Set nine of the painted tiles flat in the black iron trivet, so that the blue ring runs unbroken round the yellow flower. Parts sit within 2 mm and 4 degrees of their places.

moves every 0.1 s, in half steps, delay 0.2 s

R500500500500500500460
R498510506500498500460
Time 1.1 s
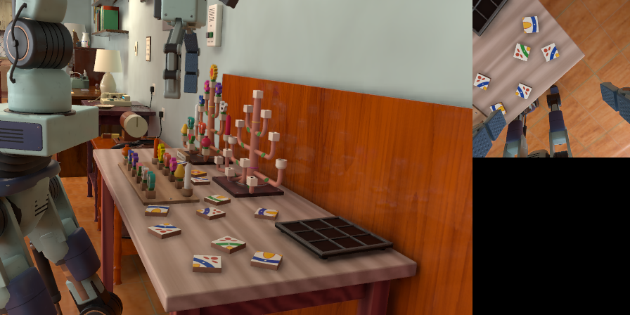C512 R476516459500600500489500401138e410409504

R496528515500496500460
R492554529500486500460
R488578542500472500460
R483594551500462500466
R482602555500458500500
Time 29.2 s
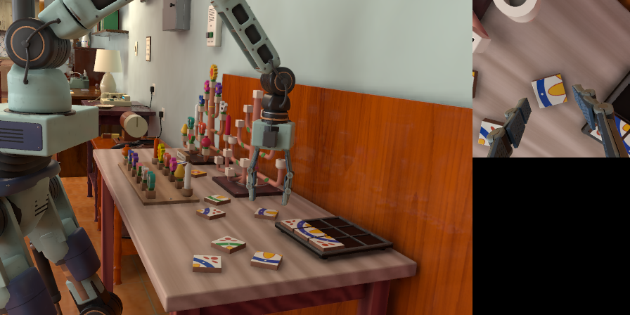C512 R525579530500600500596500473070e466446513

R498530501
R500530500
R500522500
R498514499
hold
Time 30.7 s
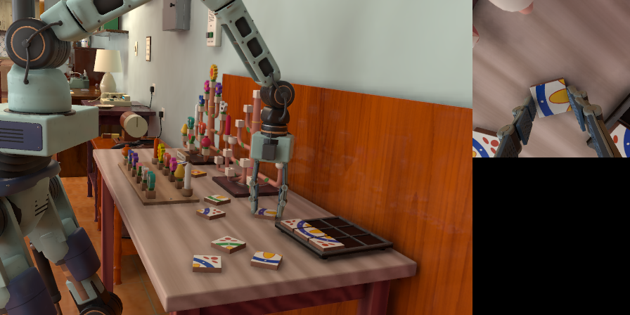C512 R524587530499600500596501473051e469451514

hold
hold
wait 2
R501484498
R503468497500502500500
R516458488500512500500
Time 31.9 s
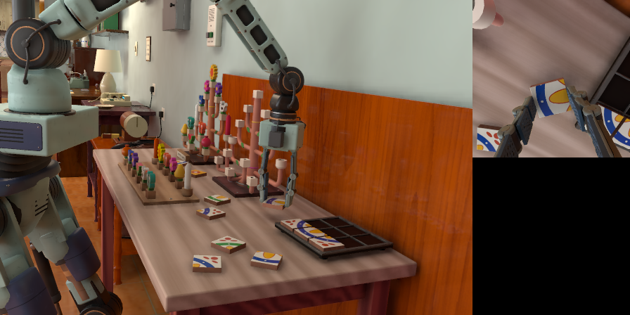C512 R532578524499600500587501451051e469450512

R566502446499560498500
R559506453499554498500
R544508465499540498500
R528510477498526499500
R513506489500512500500
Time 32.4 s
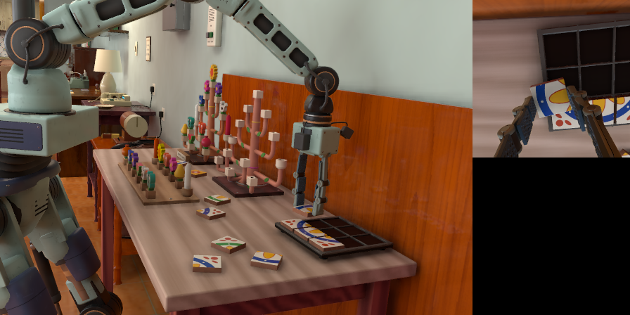C512 R549578510499600500549500413051e475463510

R505502497
hold
hold
R499508502
R499514502
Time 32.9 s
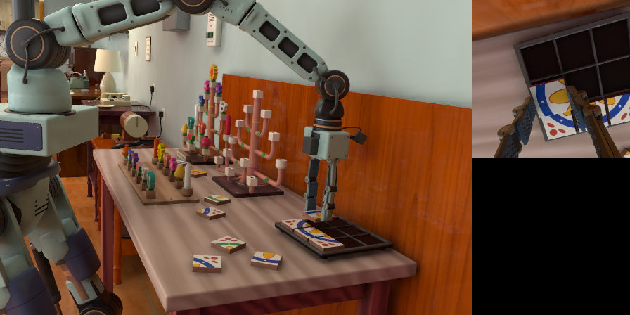C512 R552579508499600500542500409051e476465510

R499518502
R500516500
R500514500
R500510500
R500506500
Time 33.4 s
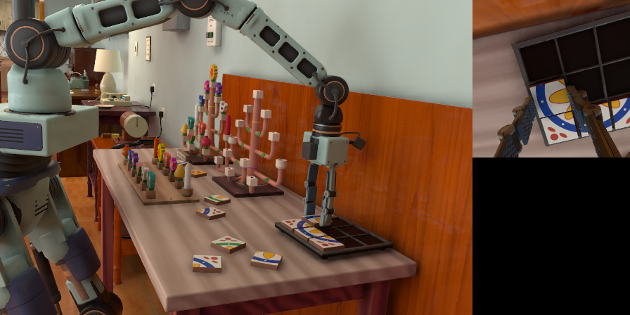C512 R552583509499600500542500409051e477468510

hold
R500504500500500500500
hold
R500500500
hold
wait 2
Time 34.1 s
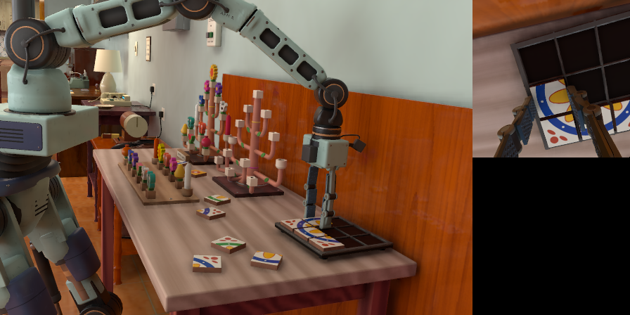C512 R552584509499600500543500409051e477468510

R500500500500500500510
R500500500500500500509
hold
hold
hold
hold
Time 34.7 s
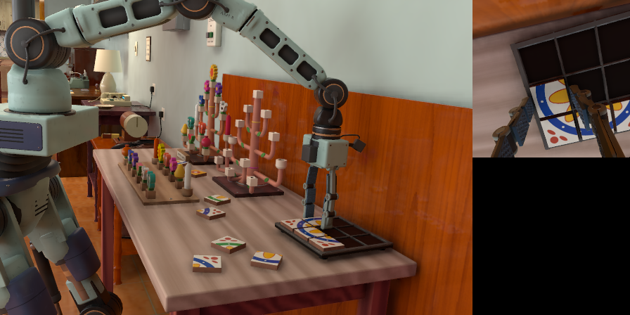C512 R552584509499600500543500409060e477468510

R498482501500500500510
R490464505
R463452520
R435452537500498500500
R414458552501494498500
R399468560501490498500
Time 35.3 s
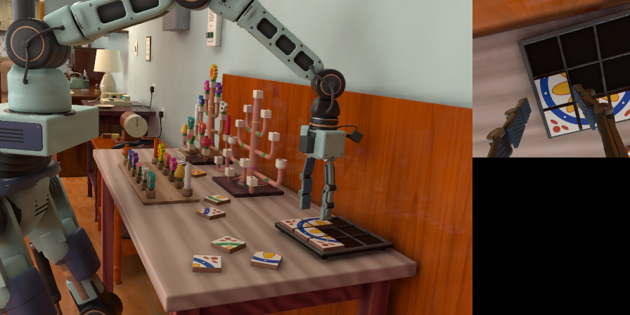C512 R548578510500600500542500409070e474461510

R396478564502490499500
R397482570502490501500
R403486576502490501500
R409490584502490499500
R417492593502490499500
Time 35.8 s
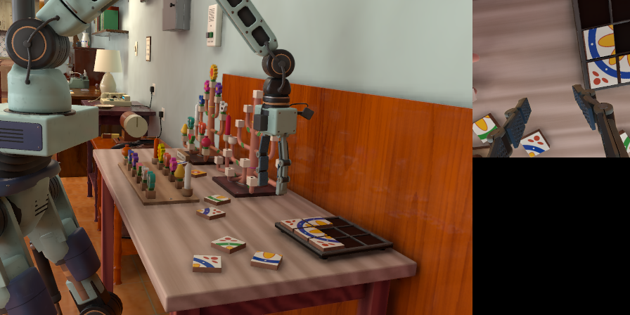C512 R523569526503600501549500413070e459437517

R423492601502488501500
R434496606502488501500
R441498610502490499500
R447500610502490499500
R448500614502490499500
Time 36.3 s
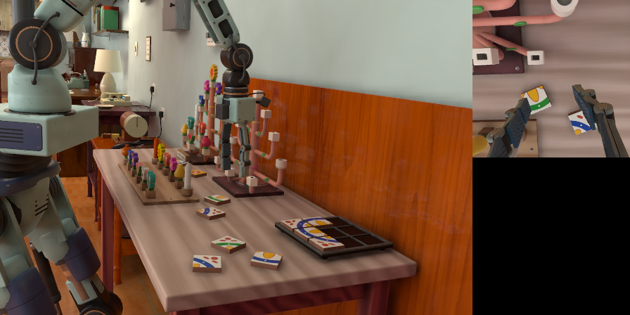C512 R500567555505600503558500419070e446427532

R450500615503490497500
R453500611503490497500
R451500613502488499500
R448500616502488499500
R451500613505490497500
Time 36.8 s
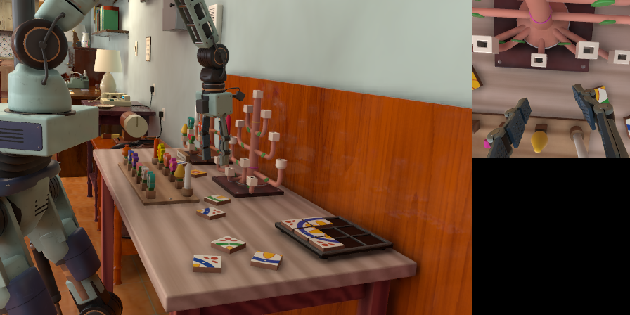C512 R488567583507600505565499424070e441428545

R450500615505490497500
R451500613504490499500
R450500615502490499500
R451500613503490497500
R451500613505488497500
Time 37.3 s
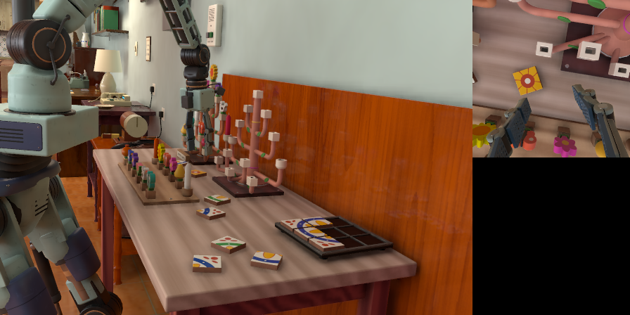C512 R473567617508599509573500431070e433433563

R450506615505488497500
R451516611505490497500
R457534600504490499500
R465548584504492499500
R479550552502494499500
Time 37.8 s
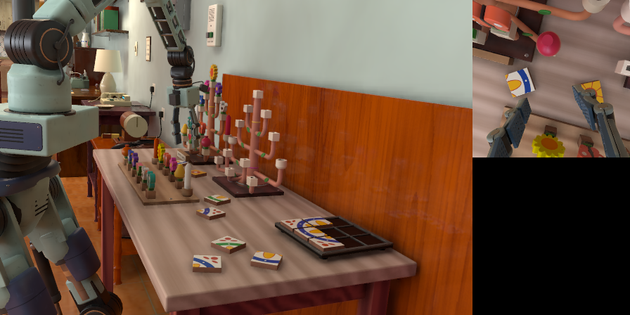C512 R460569647510599512579500439070e427445579

R489542524502496499500
R498526506
hold
hold
hold
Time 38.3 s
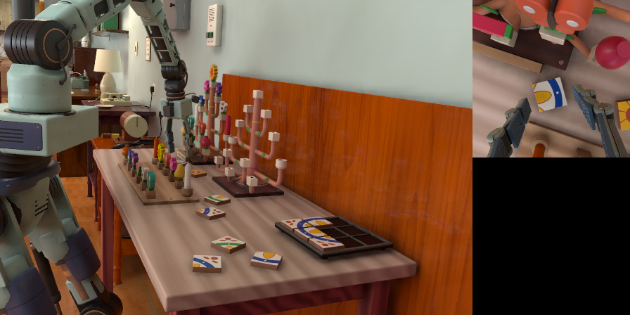C512 R456579658510599513582500442070e426453585

R498510501
R493522504501498498500
R495530503
R498528501
R500522500
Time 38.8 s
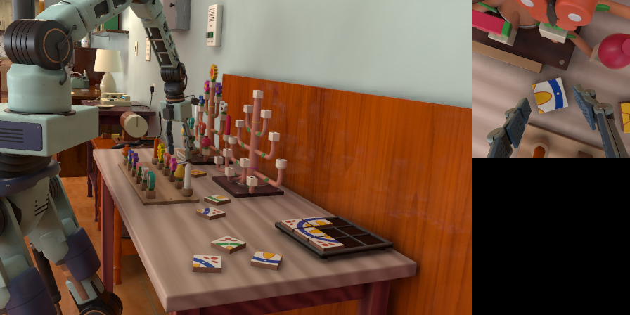C512 R455582658510598514582500443070e426454586

R500512500
hold
hold
R500502500500500500475
hold
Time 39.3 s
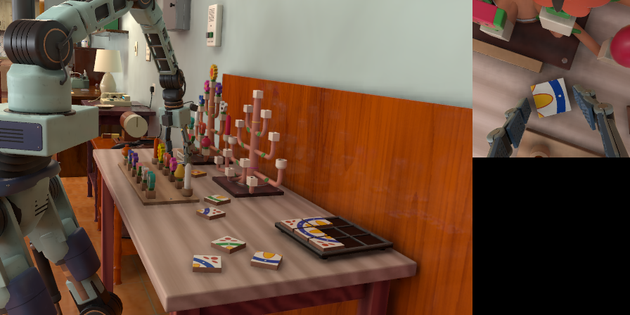C512 R455586658511598514582499443070e426457588

hold
hold
hold
hold
hold
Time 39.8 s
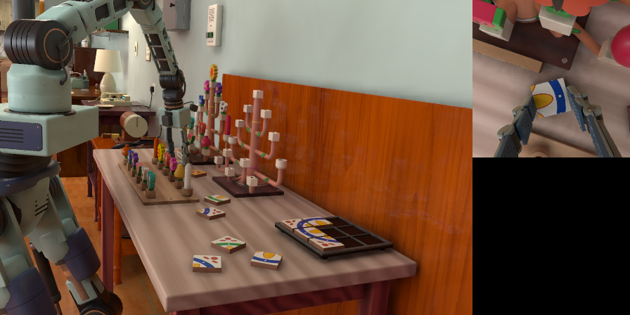C512 R455587658511598514582499443051e426457588

R500500500500500500493
R500500500500500500504
hold
hold
hold
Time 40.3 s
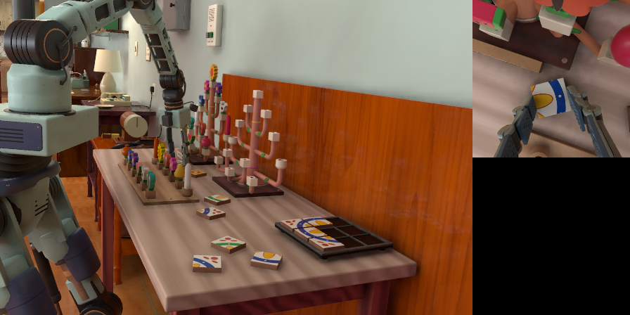C512 R455587658511598514582499443051e426457588

hold
R506484493
R512466481
R523452457
R534446433500502500500
R543452410498504499500
R542462398498506501500
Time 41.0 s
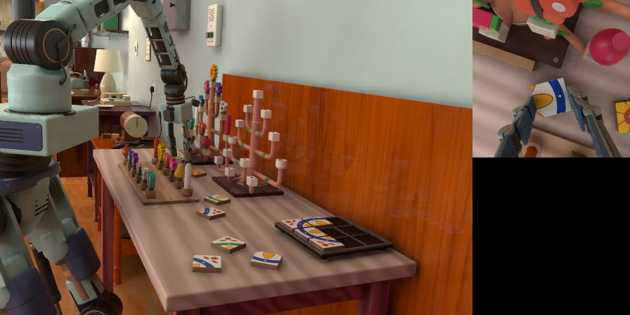C512 R457581653511598515582499443051e427451584

R543474394498508501500
R544480392498510499500
R545484388498510499500
R544484390499510502500
R544484390499510502500
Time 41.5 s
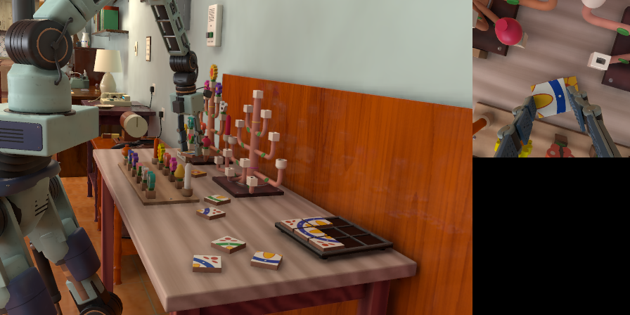C512 R469571626512598514579499438051e432435567

R545484388498510499500
R545484388498508499500
R542484389498508499500
R547486389500510500500
R548486393500510500500
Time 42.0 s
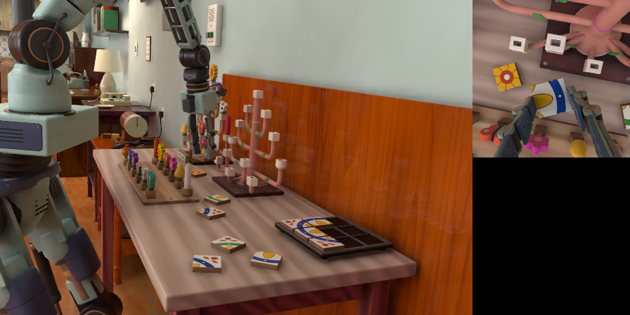C512 R482566593513598512572499431051e437425545

R549490394498510501500
R556492393498510501500
R562498395500510500500
R564502400500508500500
R568506403498508499500
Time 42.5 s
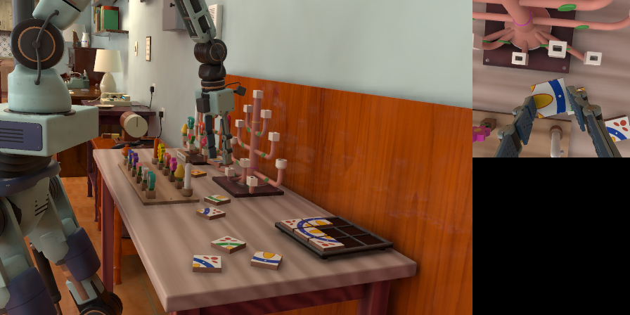C512 R494563566513599511566500425051e441423530

R571510406498510499500
R576512410501510498500
R578514410501510498500
R580516411498510499500
R579516413498510499500
